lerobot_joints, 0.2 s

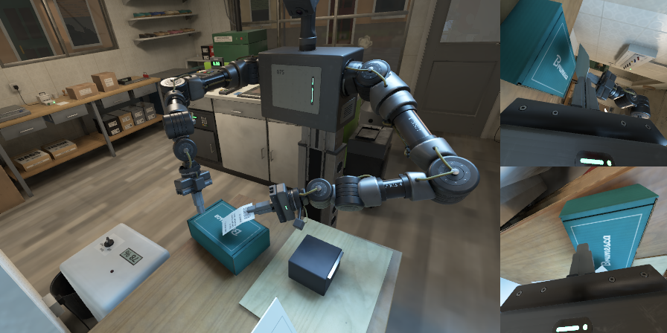R joints 88 15 -100 79 -61 0 67, 613 -51 950, 14 29 -94, -99 6 -13, 0. L joints 47 52 -80 117 3 -15 -31, 542 119 983, 61 -74 -26, 17 -20 96, 0. Torso joints 791. Base. Camera 959 545 1500, -61 -60 -52, -67 74 -8
{"right_j1.pos": 88.5, "right_j2.pos": 14.7, "right_j3.pos": -99.6, "right_j4.pos": 78.6, "right_j5.pos": -60.8, "right_j6.pos": 0.5, "right_j7.pos": 66.8, "right_grip.pos": 0, "left_j1.pos": 47.1, "left_j2.pos": 51.6, "left_j3.pos": -79.9, "left_j4.pos": 116.6, "left_j5.pos": 3.3, "left_j6.pos": -15.4, "left_j7.pos": -31.4, "left_grip.pos": 0, "t1.pos": 790.5, "forward.pos": 0.0, "left.pos": 0.0, "turn_left.pos": 0.0}

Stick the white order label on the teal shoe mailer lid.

{"right_j1.pos": 88.4, "right_j2.pos": 14.7, "right_j3.pos": -99.7, "right_j4.pos": 78.5, "right_j5.pos": -60.7, "right_j6.pos": 0.4, "right_j7.pos": 66.7, "right_grip.pos": 0, "left_j1.pos": 42.7, "left_j2.pos": 44.6, "left_j3.pos": -80.3, "left_j4.pos": 119.8, "left_j5.pos": 13.5, "left_j6.pos": -32.0, "left_j7.pos": -38.5, "left_grip.pos": 0, "t1.pos": 791.6, "forward.pos": 0.0, "left.pos": 0.0, "turn_left.pos": 0.0}
